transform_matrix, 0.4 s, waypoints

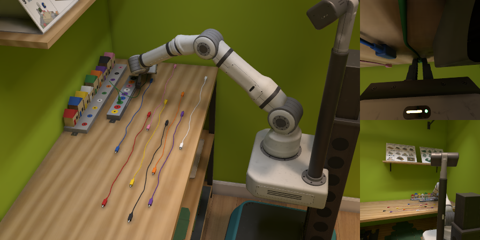R 722 -316 15, 6 -82 -57, 100 7 0, 10. Base. Camera 44 1519 1080, 23 -79 -57, -96 -27 -1
matrix: -0.037 0.998 0.059 0.722 0.564 0.070 -0.823 -0.316 -0.825 0.003 -0.565 0.015; gripper: 0.010
base: 0.000 0.000 0.000

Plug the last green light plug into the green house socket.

matrix: -0.022 0.998 0.057 0.723 0.577 0.059 -0.814 -0.315 -0.816 0.015 -0.577 0.031; gripper: 0.000
